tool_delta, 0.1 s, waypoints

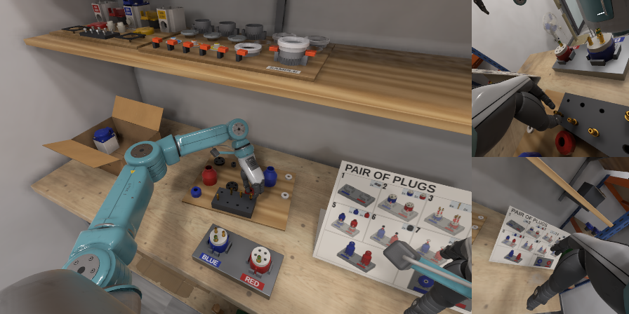R 266 326 122, 1 99 14, 80 -10 60, 96, tips 15 -12 123, 21 106 124, 4 106 125. L 53 593 511, 0 100 0, -62 0 79, 7, tips 15 -30 125, 15 -62 126, 7 -43 74. Base. Camera 668, 0 65 76, 100 0 0

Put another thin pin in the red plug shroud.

R500500500499500500500 L500500505500500500493t500493500i501509500m500500498 B500500500
